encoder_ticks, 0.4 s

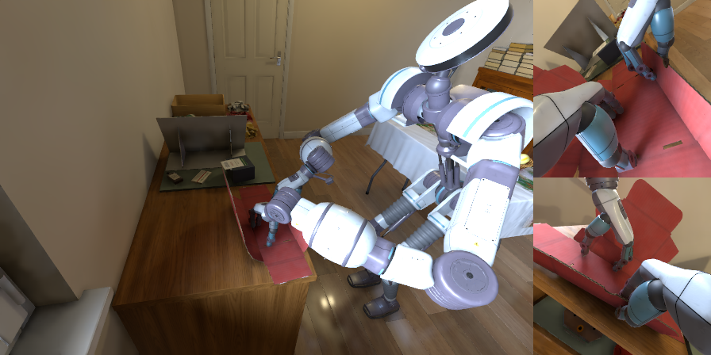R joints 68 33 -58 125 12 -90 61, 646 -25 28, 14 1 -99, 99 6 14, 0, tips 22 49 153, 30 68 155, 6 69 155. L joints 85 41 -62 95 79 -60 -34, 761 85 23, 12 2 -99, -24 97 -1, 86, tips 21 -4 153, 30 -111 154, 5 -111 155. Torso joints 400. Base. Camera 926 737 726, -21 -80 -56, -97 23 4
2819,2429,1383,3466,2181,1028,2747,0,22,49,153,30,68,155,6,69,155,3020,2510,1339,3130,2951,1368,1656,86,21,-4,153,30,-111,154,5,-111,155,400,0,0,2048

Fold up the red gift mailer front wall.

2820,2428,1385,3463,2185,1029,2746,0,25,76,140,29,46,146,7,58,149,3007,2508,1337,3118,2951,1381,1645,71,24,-11,154,30,-110,155,6,-111,155,399,0,0,2048
